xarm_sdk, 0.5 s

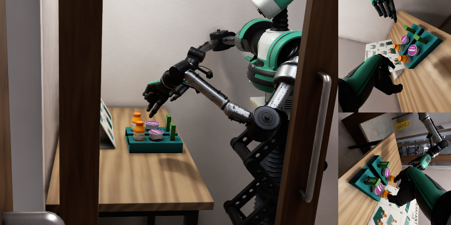R 413 -108 186, 63 -1 -78, -2 100 -3, 26, tips 15 18 124, 15 75 125, 7 44 74, -10 40 66, -22 39 59. L 525 132 194, 46 2 -89, -5 100 0, 37, tips 15 -11 124, 15 -82 125, 6 -43 74, -10 -40 66, -21 -39 59. Base. Camera 702 1785 699, -14 -95 -29, -99 13 6
right.set_servo_cartesian([412.9, -108.3, 185.6, -178.1, 39.1, -177.9])
right.set_gripper_position(228)
right.move_thumb(14.5, 18.3, 124.1)
right.move_index(14.8, 74.6, 125.1)
right.move_middle(6.6, 43.6, 73.9)
right.move_ring(-9.9, 39.9, 66.2)
right.move_little(-21.7, 39.0, 59.2)
left.set_servo_cartesian([525.1, 132.0, 193.5, -179.9, 27.6, -177.3])
left.set_gripper_position(324)
left.move_thumb(14.6, -11.2, 124.1)
left.move_index(14.7, -82.2, 125.1)
left.move_middle(6.2, -43.4, 74.0)
left.move_ring(-9.6, -40.2, 66.2)
left.move_little(-20.9, -38.9, 59.1)
base.move(0.0, 0.0, 0.0)

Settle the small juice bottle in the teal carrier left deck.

finish()
